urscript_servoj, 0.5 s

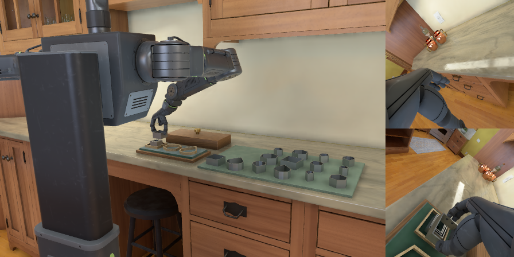R joints 88 13 -111 85 101 -33 -17, 487 97 89, -1 -1 -100, 14 99 -1, 40, tips 13 13 104, 20 66 105, 5 66 105, -9 35 47, -18 35 43. L joints 90 130 -94 132 58 -64 55, 269 542 200, 0 0 -100, -71 -70 0, 81, tips 13 10 103, 18 -89 104, 3 -90 105, -11 -90 102, -24 -88 86. Torso joints 844. Base. Camera -660 -617 403, 88 42 -22, 43 -90 -3
servoj([1.5397, 0.2203, -1.9416, 1.4787, 1.7658, -0.5677, -0.2954]) # right
rq_move(127) # right
set_thumb([0.013, 0.013, 0.104]) # right
set_index([0.020, 0.066, 0.105]) # right
set_middle([0.005, 0.066, 0.105]) # right
set_ring([-0.009, 0.035, 0.047]) # right
set_little([-0.018, 0.035, 0.043]) # right
servoj([1.5791, 2.2647, -1.6383, 2.3090, 1.0094, -1.1103, 0.9614]) # left
rq_move(0) # left
set_thumb([0.013, 0.010, 0.103]) # left
set_index([0.018, -0.089, 0.104]) # left
set_middle([0.003, -0.090, 0.105]) # left
set_ring([-0.011, -0.090, 0.102]) # left
set_little([-0.024, -0.088, 0.086]) # left
set_torso([0.844])
set_base([0.000, 0.000, 0.0000])

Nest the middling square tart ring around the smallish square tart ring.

servoj([1.5072, 0.1498, -1.9409, 1.4176, 1.7268, -0.5521, -0.2604]) # right
rq_move(174) # right
set_thumb([0.015, 0.037, 0.099]) # right
set_index([0.019, 0.053, 0.103]) # right
set_middle([0.005, 0.054, 0.102]) # right
set_little([-0.018, 0.034, 0.044]) # right
servoj([1.5786, 2.2653, -1.6427, 2.3096, 1.0065, -1.1067, 0.9635]) # left
set_torso([0.846])
set_base([0.000, 0.000, 0.0001])
